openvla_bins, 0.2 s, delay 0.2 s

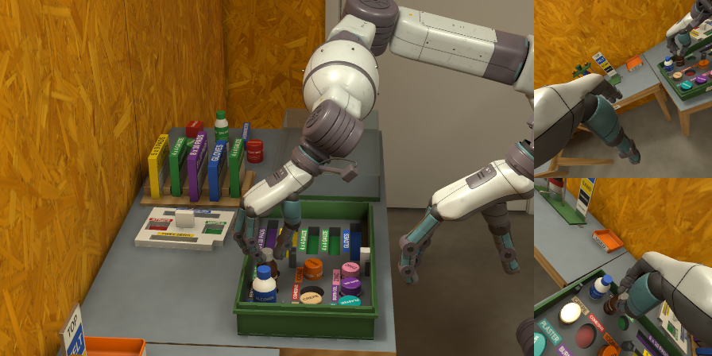R 2 133 1544, -3 89 45, -97 8 -24, 16, tips 22 39 153, 30 73 154, 5 77 154. L 271 123 1194, 2 90 44, 100 -4 3, 119, tips 21 14 152, 30 -130 154, 6 -130 154. Base. Camera 913, -2 -90 -44

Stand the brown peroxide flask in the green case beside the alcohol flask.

128 128 128 128 128 128 65 128 124 128 128 134 129 128 132 128 128 128 128 128 128 128 255 128 128 128 128 128 128 128 128 128 128 128 128
